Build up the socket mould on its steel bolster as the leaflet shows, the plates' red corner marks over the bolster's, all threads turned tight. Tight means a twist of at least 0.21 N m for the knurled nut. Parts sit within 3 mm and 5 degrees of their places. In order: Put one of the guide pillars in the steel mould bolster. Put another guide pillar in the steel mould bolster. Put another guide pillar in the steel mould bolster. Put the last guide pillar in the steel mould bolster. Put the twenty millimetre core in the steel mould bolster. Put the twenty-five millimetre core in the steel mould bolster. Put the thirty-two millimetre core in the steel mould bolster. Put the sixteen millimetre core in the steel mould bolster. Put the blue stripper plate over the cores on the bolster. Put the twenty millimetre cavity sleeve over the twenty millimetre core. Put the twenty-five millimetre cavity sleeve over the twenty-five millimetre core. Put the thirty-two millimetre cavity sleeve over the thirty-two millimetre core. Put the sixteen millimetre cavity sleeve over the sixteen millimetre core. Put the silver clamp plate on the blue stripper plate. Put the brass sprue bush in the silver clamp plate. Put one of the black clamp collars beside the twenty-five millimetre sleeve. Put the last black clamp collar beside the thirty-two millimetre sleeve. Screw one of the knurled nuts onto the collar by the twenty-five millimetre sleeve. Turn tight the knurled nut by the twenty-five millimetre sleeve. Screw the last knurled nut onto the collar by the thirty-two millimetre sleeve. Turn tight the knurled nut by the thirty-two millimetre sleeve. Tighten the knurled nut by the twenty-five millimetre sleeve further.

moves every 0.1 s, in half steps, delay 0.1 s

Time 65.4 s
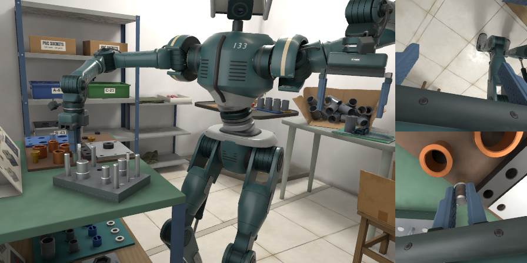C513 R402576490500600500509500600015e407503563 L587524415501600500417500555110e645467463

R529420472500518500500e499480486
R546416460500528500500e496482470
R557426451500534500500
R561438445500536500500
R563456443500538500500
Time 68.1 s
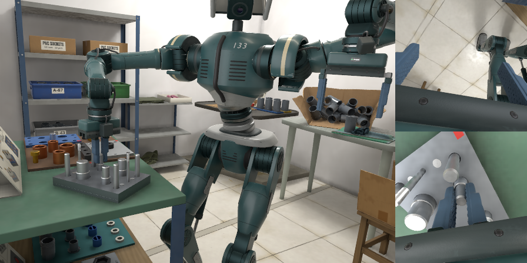C513 R431576464500600500566500575015e410505534 L587524415501600500417500555110e645467463

hold
hold
R500502500500500500510
R500502500500500500509
hold
hold
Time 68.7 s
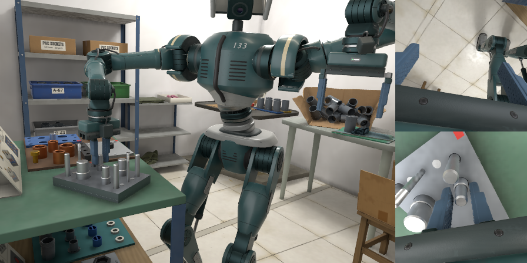C513 R431577464499600500566500575024e410505534 L587524415501600500417500555110e645467463

R500486500
R500462500
R496444504500502500500
R489440513500508500500
R474452529500516500512
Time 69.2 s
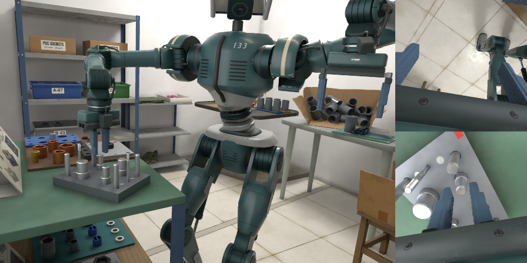C513 R431568465500600500567500574024e410502535 L587524415501600500417500555110e645467463

R456466546500528500500
R447478557500536500500
R445486561500538500500
R445492561500536500500
R445496561500536500500
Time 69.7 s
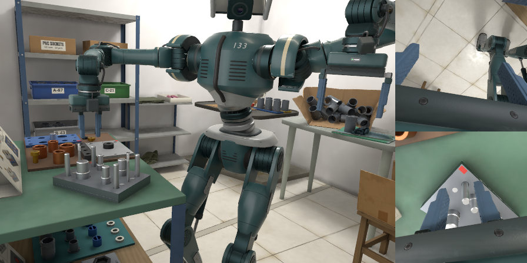C513 R420560477499600500584501555036e407498551 L587524415501600501417500555110e645467463

R445500561500538500500
R445502561500536500500
R445502561500536500500
R445502561502538500500e507492552
R445504561502538500500
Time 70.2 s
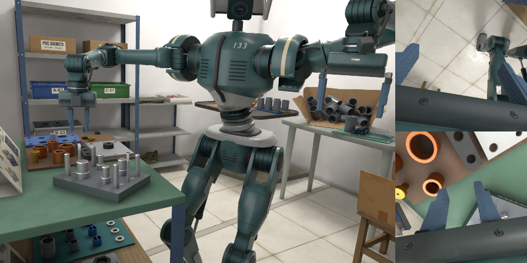C513 R403560496500600499598500518036e408498569 L587524415501600500417500555110e645467463

R445506559500536500500
R445506559500536502500
R445506561500536502500
R445508561500536500500
R445510561500536500500
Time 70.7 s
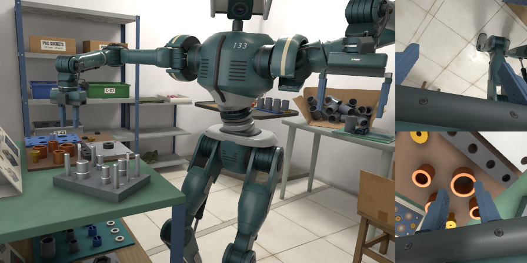C513 R388562513500600500599500483036e411497582 L587524415501600500417500555110e645467463

R445510561500536500500
R445512561500538500500
R445514559500538500500
R445514559500536502500
R445514561500536502500
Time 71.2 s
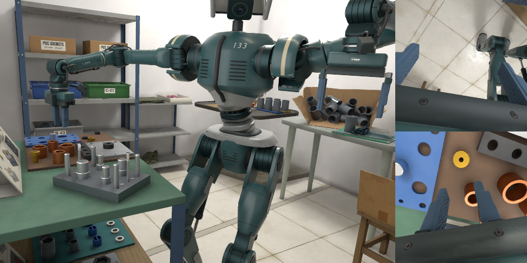C513 R373565529500600499586500450036e414498590 L587524415501600500417500555110e645467463

R445516561500536500500
R445520559500536500500
R449526557500534500500
R458528546500528500500
R474530529500518502500
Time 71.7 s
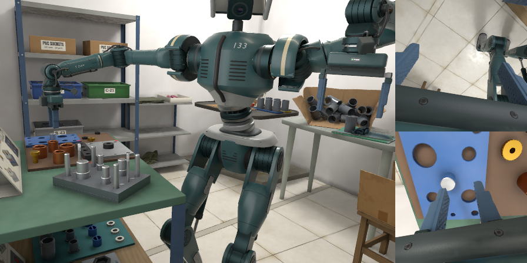C513 R359570544500600499567499426036e415498592 L587524415501600500417500555110e645467463

R487524515502508502500
R496512504
R500502500500500500500
hold
hold
R500518498
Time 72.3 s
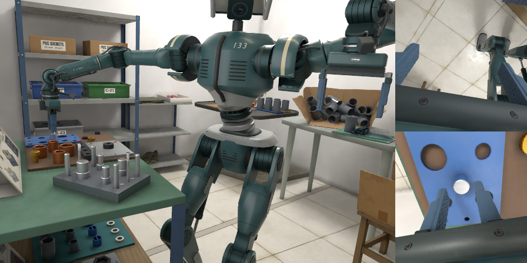C513 R356575548500600499560499420036e414499590 L587524415501600500417500555110e645467463

R498534498
R500538500
R500530500498502500464
R500518500
R500506500500500502500
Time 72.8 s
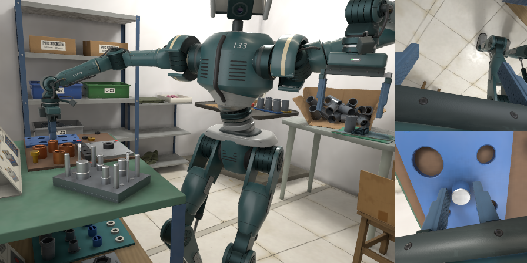C513 R355583548500600499560499420029e413500588 L587524415501600500417500555110e645467463

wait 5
R500502500
hold
R500502502
hold
hold
R504476498500496500500
R509446489500492500500
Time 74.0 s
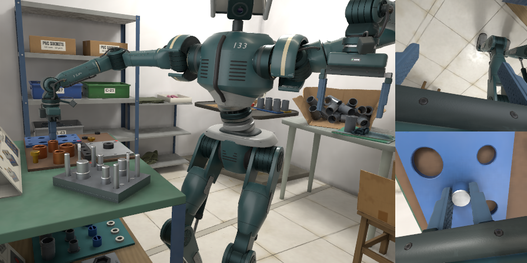C513 R356583548500600499560499420023e413501588 L587524415501600500417500555110e645467463

R524424467500480500500
R543420448500468500500
R555430433498460500500
R558444429498454500500
R564456424500452500500
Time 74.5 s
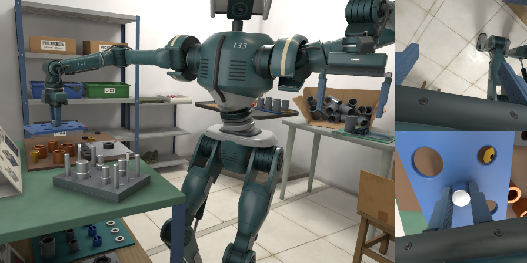C513 R366565536500600499579500439023e415498592 L587524415501600500417500555110e645467463

R566462420500450500500
R566466420500450500500e486492471 Le500500500
R566470420500450500500
R568470420498448500500
R570476420500448498500
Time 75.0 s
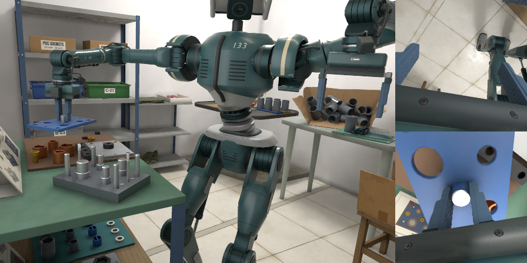C513 R384557515499600499599501484023e412496586 L587524415501600500417500555110e645467463

R568478420500450498500
R568482420500450500500
R568482420500448500500
R568484420500448500500e490490428
R568486420498448500500
